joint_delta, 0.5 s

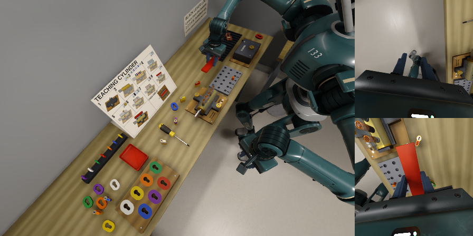R joints 110 34 -111 101 -76 78 7, 460 -136 161, 2 0 -100, 82 -57 1, 34. L joints 107 87 -91 114 -83 104 -122, 351 421 215, 0 0 -100, 50 -86 0, 36. Torso joints 384. Base. Camera 556 572 823, 9 -46 -88, -100 -7 -7

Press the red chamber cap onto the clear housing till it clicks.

R459289550353523506541466 L500500500500500500500500 B500500500
